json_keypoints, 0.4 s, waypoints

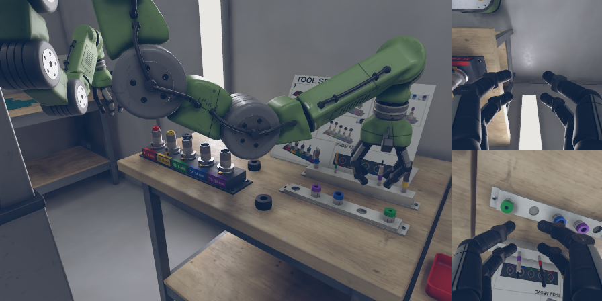R 499 -442 107, 13 6 -99, -33 94 1, 29, tips 19 -23 147, 18 23 146, -18 23 147, -18 -23 146. L 360 456 160, 14 0 -99, 0 100 0, 42, tips 18 29 146, 18 -29 146, -18 -29 147, -18 29 147. Base. Camera -162 -595 425, 68 63 -38, 66 -75 -4
{"right": {"points": [482.9, -448.8, 225.6, 506.9, -465.3, 106.6, 490.5, -418.7, 107.0], "thumb": [18.7, -22.8, 146.6], "index": [18.4, 22.7, 146.5], "middle": [-18.4, 23.4, 146.7], "ring": [-18.4, -23.3, 146.4]}, "left": {"points": [343.0, 455.9, 278.9, 359.7, 487.1, 160.1, 359.5, 424.9, 160.0], "thumb": [18.3, 29.1, 146.3], "index": [18.4, -29.1, 146.1], "middle": [-18.4, -28.8, 146.6], "ring": [-18.4, 28.9, 146.6]}, "base": [0.0, 0.0, 0.000]}

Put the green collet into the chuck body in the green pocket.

{"right": {"points": [488.1, -485.8, 205.2, 513.1, -502.4, 86.4, 494.1, -456.6, 86.4], "thumb": [18.7, -23.1, 146.6], "index": [18.4, 23.5, 146.5], "middle": [-18.4, 23.5, 146.6], "ring": [-18.4, -23.4, 146.4]}, "left": {"points": [343.1, 455.2, 279.2, 359.7, 486.6, 160.4, 359.6, 424.2, 160.3], "thumb": [18.3, 29.2, 146.3], "index": [18.4, -29.3, 146.1], "middle": [-18.4, -29.1, 146.6], "ring": [-18.4, 29.2, 146.6]}}
